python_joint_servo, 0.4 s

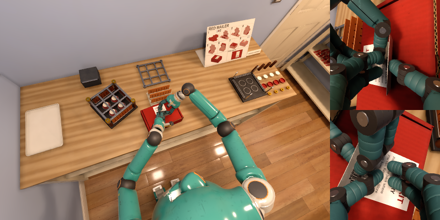R joints 66 30 -30 67 82 -87 3, 567 -57 98, -1 59 -81, 85 43 30, 5, tips 0 -11 145, 12 11 147, -12 11 146. L joints 44 11 -29 108 19 -78 45, 527 -47 108, 63 -46 -62, -72 -6 -69, 6, tips 0 13 145, 12 -11 146, -12 -10 146. Torso joints 482. Base. Camera 226 124 974, 35 -21 -91, -34 -94 8
right.servo_j([1.149, 0.524, -0.521, 1.168, 1.427, -1.521, 0.060])
right.gripper.move(0.005)
right.move_thumb(0.000, -0.011, 0.145)
right.move_index(0.012, 0.011, 0.147)
right.move_middle(-0.012, 0.011, 0.146)
left.servo_j([0.762, 0.196, -0.512, 1.891, 0.329, -1.370, 0.779])
left.gripper.move(0.006)
left.move_thumb(0.000, 0.013, 0.145)
left.move_index(0.012, -0.011, 0.146)
left.move_middle(-0.012, -0.010, 0.146)
torso.move(0.482)
base.move(0.000, 0.000, 0.000)

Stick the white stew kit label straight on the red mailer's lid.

right.servo_j([1.146, 0.522, -0.523, 1.168, 1.422, -1.516, 0.059])
right.gripper.move(0.009)
right.move_thumb(0.000, -0.014, 0.146)
right.move_middle(-0.012, 0.011, 0.147)
left.servo_j([0.764, 0.196, -0.516, 1.906, 0.318, -1.380, 0.783])
left.gripper.move(0.019)
left.move_thumb(0.000, 0.020, 0.145)
left.move_index(0.012, -0.015, 0.146)
left.move_middle(-0.012, -0.014, 0.146)
